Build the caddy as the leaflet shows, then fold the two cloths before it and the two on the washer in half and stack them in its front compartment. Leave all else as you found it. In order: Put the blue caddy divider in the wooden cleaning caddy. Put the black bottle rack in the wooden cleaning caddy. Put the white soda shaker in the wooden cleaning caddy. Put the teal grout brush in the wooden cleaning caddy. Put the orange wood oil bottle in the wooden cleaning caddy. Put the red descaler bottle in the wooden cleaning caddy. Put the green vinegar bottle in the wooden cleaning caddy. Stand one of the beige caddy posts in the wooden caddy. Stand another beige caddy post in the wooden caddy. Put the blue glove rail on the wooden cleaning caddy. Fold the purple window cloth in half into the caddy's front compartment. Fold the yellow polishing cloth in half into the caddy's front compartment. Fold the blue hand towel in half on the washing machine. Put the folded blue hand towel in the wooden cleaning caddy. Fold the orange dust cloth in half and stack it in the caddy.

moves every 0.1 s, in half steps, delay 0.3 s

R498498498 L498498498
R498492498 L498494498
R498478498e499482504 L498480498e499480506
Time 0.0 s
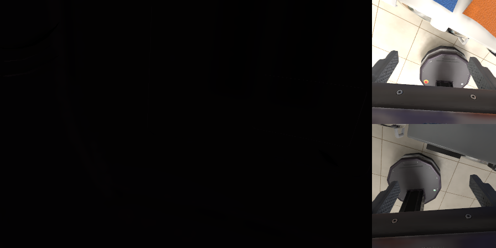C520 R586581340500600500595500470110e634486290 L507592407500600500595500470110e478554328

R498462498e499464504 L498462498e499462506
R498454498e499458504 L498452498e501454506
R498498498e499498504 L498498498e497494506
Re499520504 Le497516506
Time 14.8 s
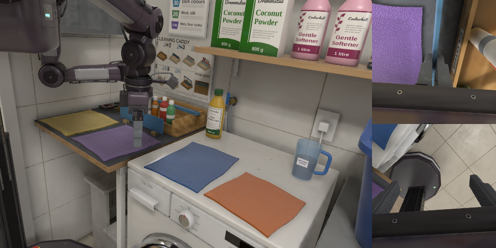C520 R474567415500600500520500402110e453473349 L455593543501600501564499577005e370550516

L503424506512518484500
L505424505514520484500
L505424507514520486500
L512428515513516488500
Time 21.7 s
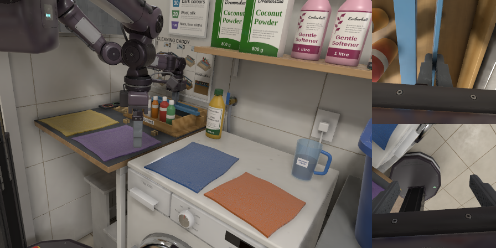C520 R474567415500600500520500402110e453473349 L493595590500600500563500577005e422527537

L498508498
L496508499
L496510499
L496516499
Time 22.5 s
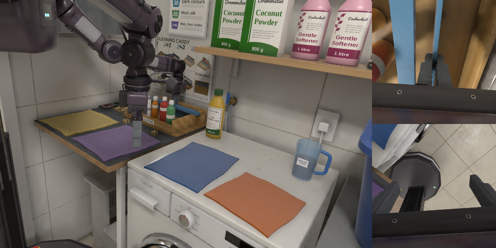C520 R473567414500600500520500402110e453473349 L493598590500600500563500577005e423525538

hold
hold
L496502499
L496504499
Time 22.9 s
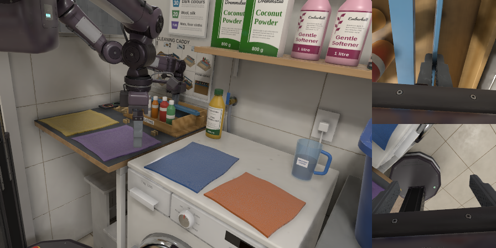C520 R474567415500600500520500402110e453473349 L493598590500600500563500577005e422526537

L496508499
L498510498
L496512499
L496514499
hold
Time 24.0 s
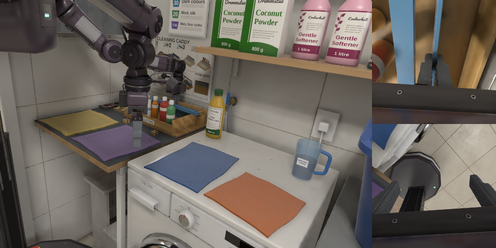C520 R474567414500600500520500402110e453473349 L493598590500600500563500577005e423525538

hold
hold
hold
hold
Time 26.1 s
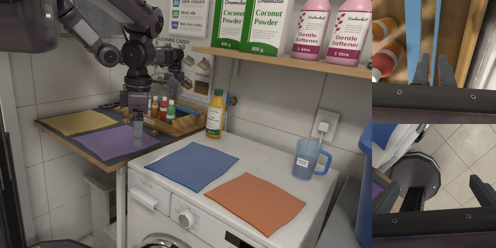C520 R474567415500600500520500402110e453473349 L488583594498600502563500577017e417530539

L421498543505500507500
L418502539505500505508
L416504537505500505500
L416506535505500505509
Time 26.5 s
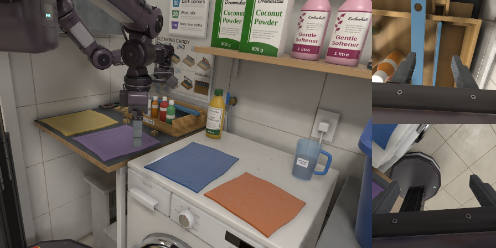C520 R474567415500600500520500402110e453473349 L470581606493600506563500577059e405534545

L418508533505500505500
L418508533505500507508
L418506535505500507500
L418508535505500505507
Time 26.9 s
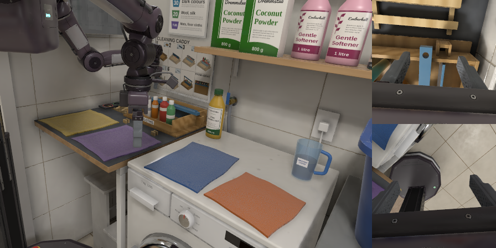C520 R474567415500600500520500402110e453473349 L454582614490599509564500577076e396537546

L420516533503500506500
L426526532503498506500
L441540528
L456552522502500502500
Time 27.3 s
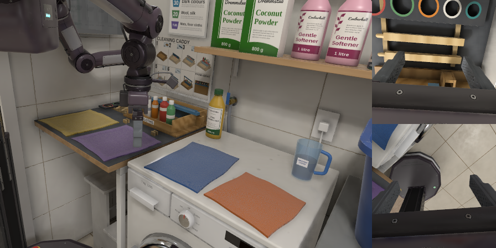C520 R474567415500600500520500402110e453473349 L435584622485598512564500577091e387539547

L472552516
L481544511
L487530508
L490518503
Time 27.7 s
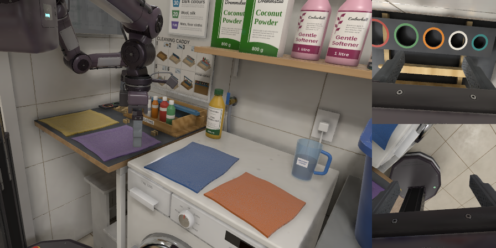C520 R474567415500600500520500402110e453473349 L422593629482598514563501578091e383540546

L494508501
hold
hold
hold
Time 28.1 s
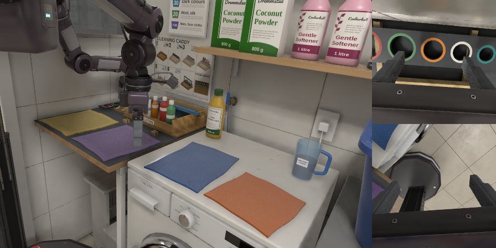C520 R474567415500600500520500402110e453473349 L419601631482597514563501578091e384540546

L498502498
L496506501
L496508501
L496508501
L498508498
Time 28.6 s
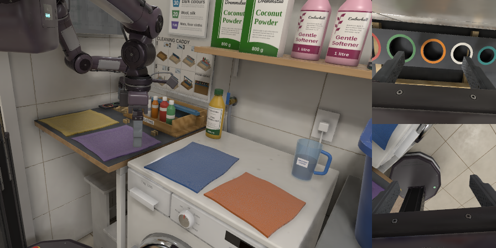C520 R474567415500600500520500402110e453473349 L419602631482597514563500578091e384540546

L498508498
L496508499
L496506501
L498506500
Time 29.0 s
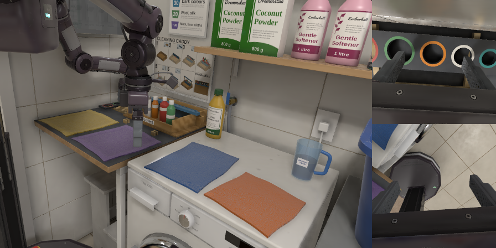C520 R474567415500600500520500402110e453473349 L419604632482597514563500578091e385540546

L498508500
L496508499
L496508499
L496508499
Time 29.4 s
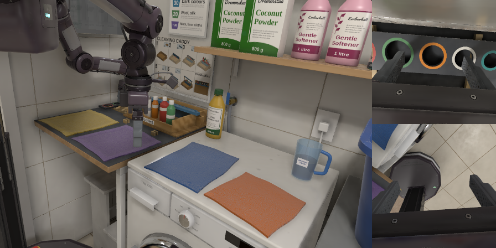C520 R474567415500600500520500402110e453473349 L418606632482597514563500577091e386539546

L496508501
L496508501
L496508501502500498500
L496508499
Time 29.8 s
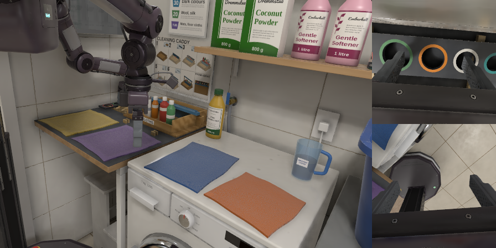C520 R474567415500600500520500402110e453473349 L418609632482597514563500577091e386539546

L498506498
L498502498
hold
hold
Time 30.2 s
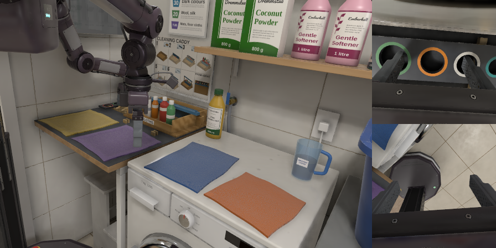C520 R474567415500600500520500402110e453473349 L417611633483597515563499578091e387539546

L498498498500500500494
hold
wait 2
L500498498500500500494
L500498498500500500494
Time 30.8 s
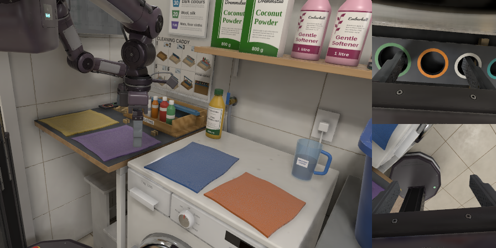C520 R474567415500600500520500402110e453473349 L417612633483597514563500578091e387539546

L500496498500500500494
L498496498500500500494
L498498498500500500494
L497498496500500500494
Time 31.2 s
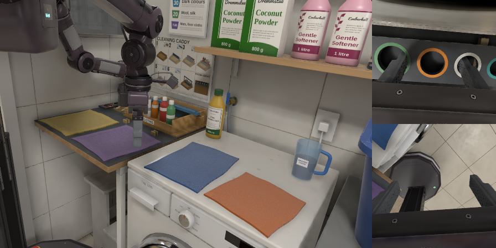C520 R474567415500600500520500402110e453473349 L417612633483597514563500578076e387539547

hold
hold
hold
hold
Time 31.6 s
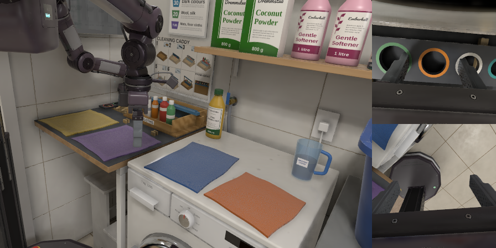C520 R474567415500600500520500402110e453473349 L417612633483597514563500578073e387539546

L499486496
L501472496
L501458494
L503448490
L514440482
L522436471
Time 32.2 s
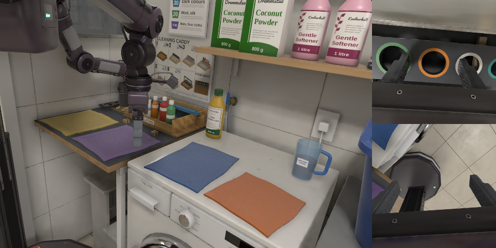C520 R474567415500600500520500402110e453473349 L418609633483597514563500577073e386539546

L533440461500502500500
L539448459500504500500
L543452456500508500500
L545456458500514500500
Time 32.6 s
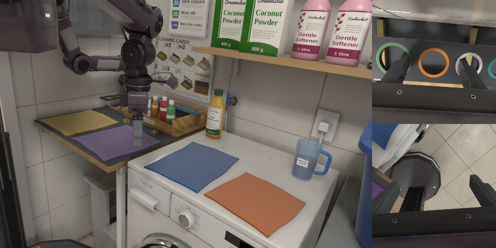C520 R474567415500600500520500402110e453473349 L421597629483597514563500577073e383541545

L538472467500522500500
L531486476500528500500
L528494482500530500500
L526496486500530500500
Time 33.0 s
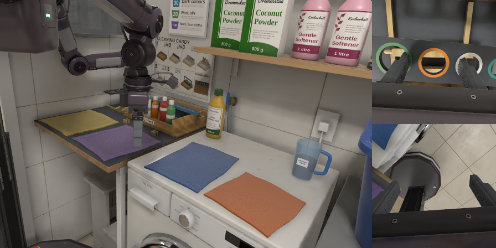C520 R474567415500600500520500402110e453473349 L430586620484597516568499573073e381541544

L524496487500532500500
L524496485500532500500
L524496485500530500500
L524496485500530498500
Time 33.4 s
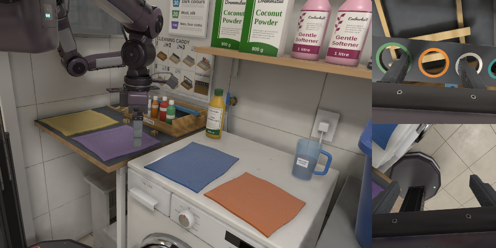C520 R474567415500600500520500402110e453473349 L437584616487597519583500556073e381542542

L524496485500530498500
L524498485500530500500
L526498486500530500500
L529496488500530500500
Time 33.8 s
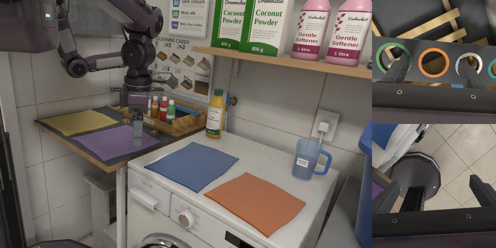C520 R474567415500600500520500402110e453473349 L443584613493597521594500534073e383544539

L531496490500530500500
L533498494500532500500
L536498495500532500500
L538496495500530500500
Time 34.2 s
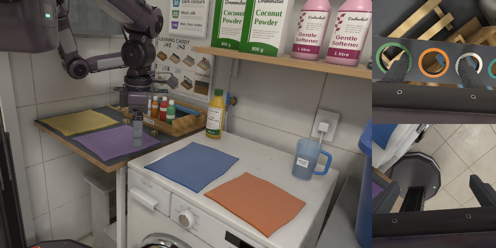C520 R474567415500600500520500402110e453473349 L450584610498597522599500511073e385544537

L538498495500530500500
L538496497502530498500
L536498495500530498500
L536498495500530500500
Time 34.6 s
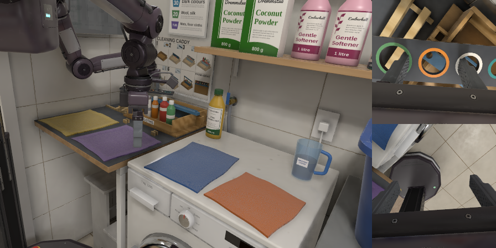C520 R474567415500600500520500402110e453473349 L458584609503597522599500486073e390543537

L538496495500530500500
L540496495500530500500
L549498490500530500500
L558498482500526500500
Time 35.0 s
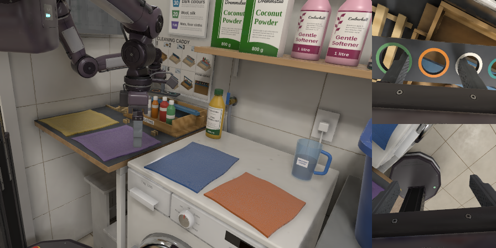C520 R474567415500600500520500402110e453473349 L467584608508597521593500463073e395542537

L563498474500518498500
L566498467502510498500
L568498465502506500500e538474513
L566498465500504500500e542470515
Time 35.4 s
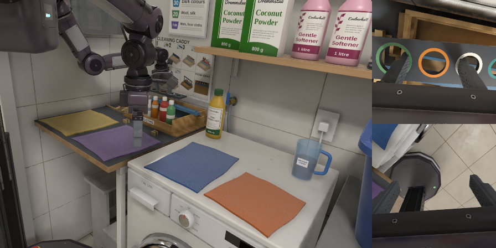C520 R474567415500600500520500402110e453473349 L478584606512598518582500443073e402539538

L560502468498504498500
L553510471500504498500
L534520479
L515528490
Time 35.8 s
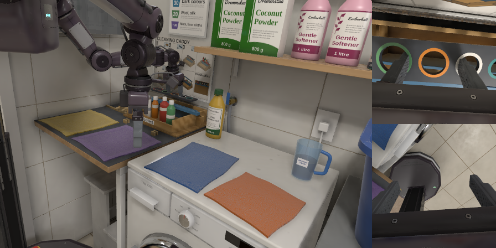C520 R474567415500600500520500402110e453473349 L494585599513597518579501439073e410534540

L503526496
L498516498
L496508499
hold
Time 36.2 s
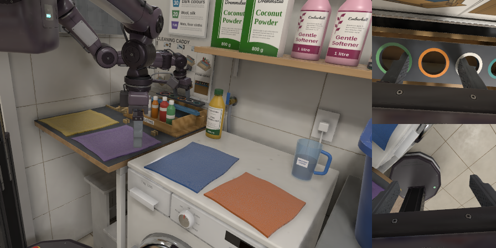C520 R474567415500600500520500402110e453473349 L503590594514597518578500437073e415530540

hold
hold
L498498500500502500500
L498500502
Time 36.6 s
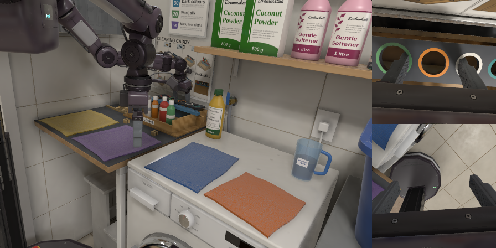C520 R474567415500600500520500402110e453473349 L502592594514597518578500437073e415530540

L496502503
L496504501
L496506499
L496506499
L496510499
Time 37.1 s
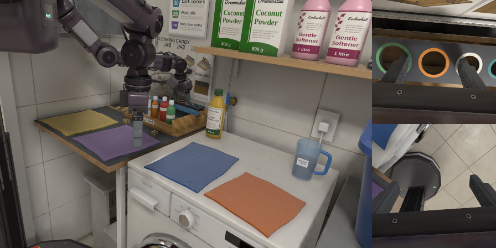C520 R474567415500600500520500402110e453473349 L503593595514597518577500437073e416530541

L498514498
L498498500
hold
hold
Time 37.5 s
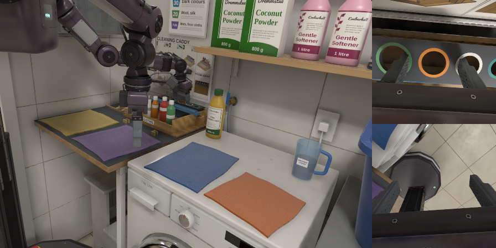C520 R474567415500600500520500402110e453473349 L503594595515597517577500437073e416529541

hold
L496494497
hold
hold
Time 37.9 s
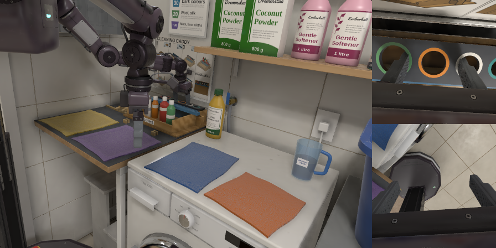C520 R474567415500600500520500402110e453473349 L503594595514597518577500437073e416529541

L498498498504500497500
L498496498505500495500
L496496497507500495500
L496496497505498495500
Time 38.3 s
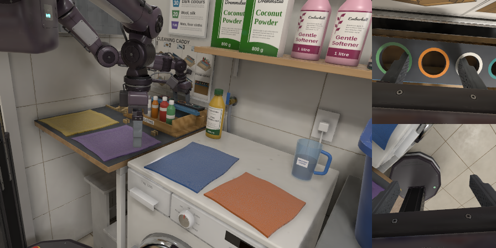C520 R474567415500600500520500402110e453473349 L503594595514597518577500437073e416529541

hold
L498498498502500500500
hold
L496500499
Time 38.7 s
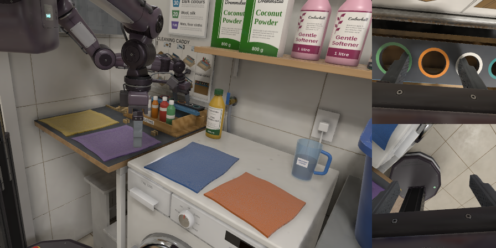C520 R474567415500600500520500402110e453473349 L502594595518596522578500437073e413532540

L496504499
L496506499
L496510499
L496514499
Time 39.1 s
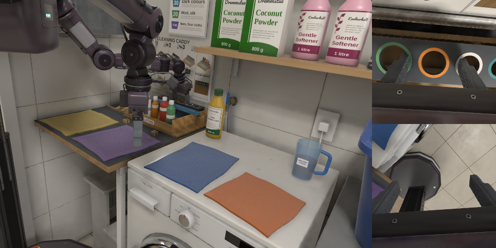C520 R474567415500600500520500402110e453473349 L502594595518596522578500437073e412533540

L498498500
hold
L498496500
hold
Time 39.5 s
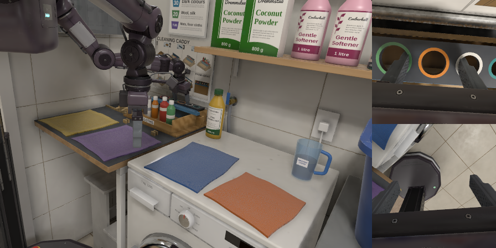C520 R474567415500600500520500402110e453473349 L502594594518596522578500437073e413532540

hold
hold
L496496499498500500500
L496498499495500505500
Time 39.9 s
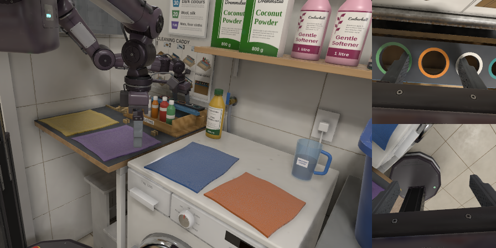C520 R474567415500600500520500402110e453473349 L502594595518596523578500437073e412533540

L498498498491500507500
L498498498491500507500
L496500499493500505500
L496500499496500503500
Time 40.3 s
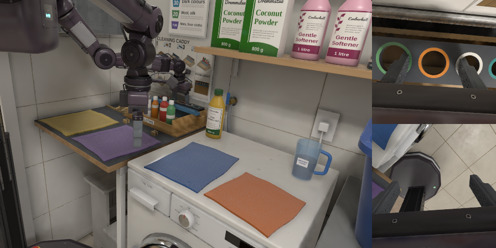C520 R474567415500600500520500402110e453473349 L502594594515597520578501437073e413532540

hold
L498496498
L498496500
hold
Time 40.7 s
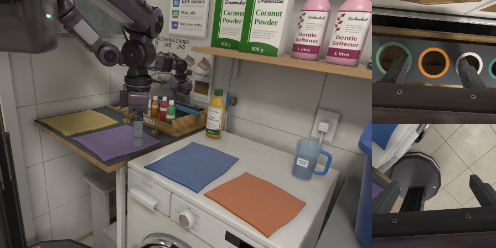C520 R474567415500600500520500402110e453473349 L502594595512598515578500437073e417528541

L498498500
hold
L498498498
L497500496
L497502496
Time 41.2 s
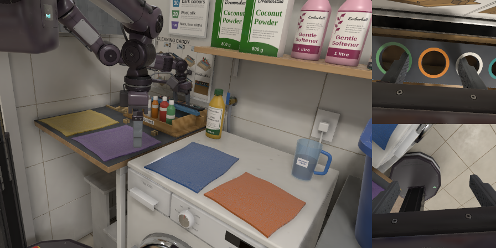C520 R474567415500600500520500402110e453473349 L502594595512598515578500437073e417528541

L496502499502500498500
L496506499503500496500
L496508499505500495500
L498498498498500500500
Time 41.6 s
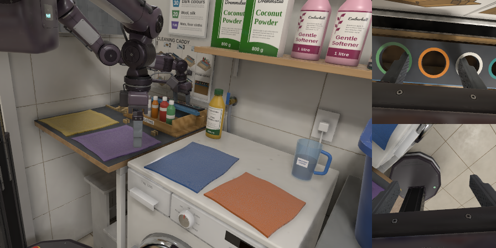C520 R474567415500600500520500402110e453473349 L503595595512598515578500437073e418528541

L498498500496500503500
hold
hold
hold
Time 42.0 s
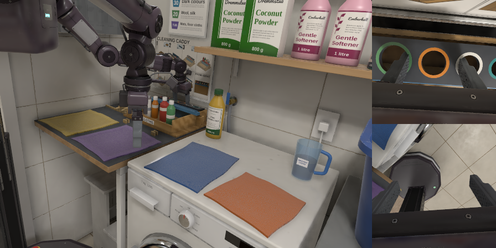C520 R474567415500600500520500402110e453473349 L502595595513598516578500437073e417529541

hold
hold
L497500496
L498502498
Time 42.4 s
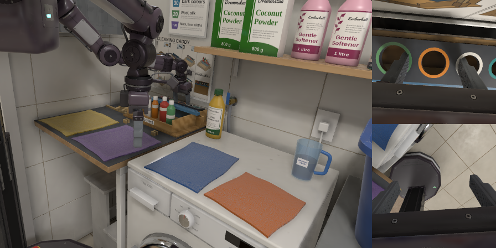C520 R474567415500600500520500402110e453473349 L503595595513598516578500437073e417528541

L498502498
L498502498
L497502496
L496502497
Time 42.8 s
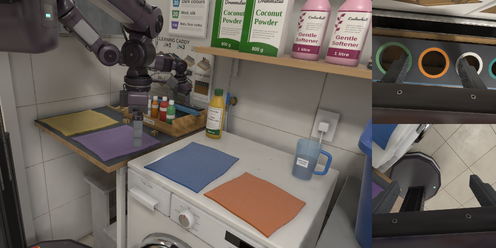C520 R474567415500600500520500402110e453473349 L502595595513598516578500437073e417528541

L496502499502500498500
L496504499504500497500
L497504496504500497500
L498502498504500497500
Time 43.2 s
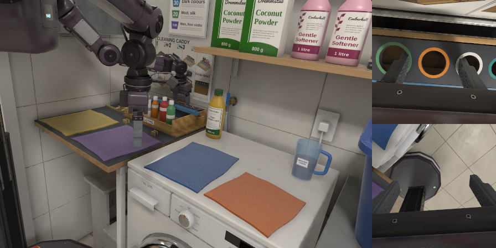C520 R474567415500600500520500402110e453473349 L503596595513598516578500437073e417528541

L498504498504500497500
L496506499503500496500
L496506499503500496500
L498504498504500497500
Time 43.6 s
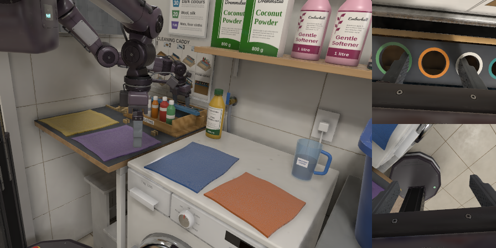C520 R474567415500600500520500402110e453473349 L503598595515597519578500437073e416530541

L498504498504500497500
L498506498504500497500
L498506498
L496506499
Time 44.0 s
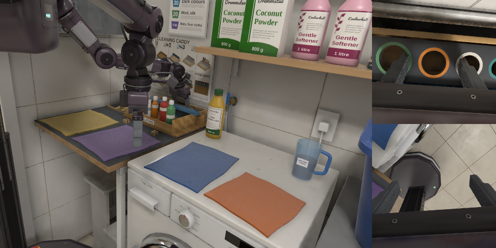C520 R474567415500600500520500402110e453473349 L502600595517596521578500437073e414531540

L496508499
L496510499
hold
L496510499
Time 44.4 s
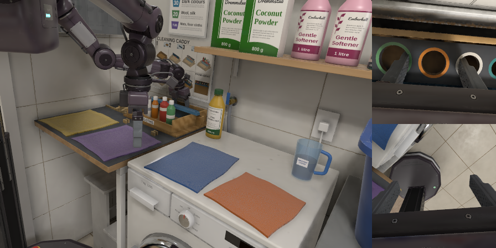C520 R474567415500600500520500402110e453473349 L503601595519595523578500437073e413532540

hold
L498498500500500500500
L496498501
L496498501498500502500
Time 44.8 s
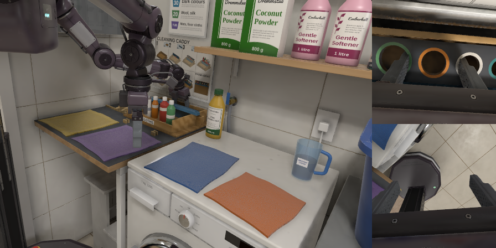C520 R474567415500600500520500402110e453473349 L503601595519595524578500437073e413532540

L496498499
hold
hold
L496500497500500500515
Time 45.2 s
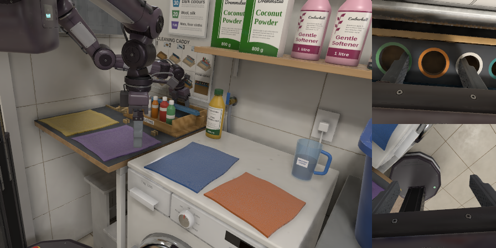C520 R474567415500600500520500402110e453473349 L503601595519595523578500437073e413532540

hold
hold
L496498499
hold
